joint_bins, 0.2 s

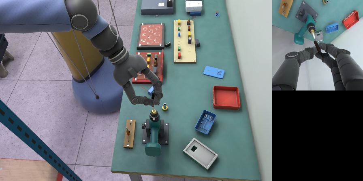R joints 106 65 -110 109 -56 -17 67, 855 -442 1050, 56 4 -82, 36 89 29, 0, tips 0 -10 176, 15 12 178, -15 3 176. Torso joints 738. Base. Camera 1122 -799 1712, -41 43 -80, 81 57 -10

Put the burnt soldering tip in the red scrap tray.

127 120 129 124 123 130 131 0 128 126 129 128 130 129 128 130 128 128 128 128 128
